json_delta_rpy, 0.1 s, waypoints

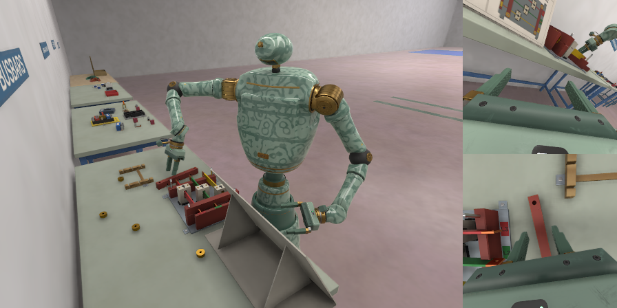R 399 -377 919, 33 -9 -94, -26 -97 0, 47. L 327 206 826, 58 -81 -7, -76 -57 33, 110. Base. Camera 1147 493 1532, -75 -51 -43, -55 83 -2

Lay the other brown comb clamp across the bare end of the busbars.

{"right": {"position": {"x": 0.0, "y": 0.0, "z": -30.0}}, "left": {"position": {"x": -0.3, "y": -0.5, "z": 0.4}}, "base": {"forward": 0.1, "left": 0.3, "turn_left": 0.1}}
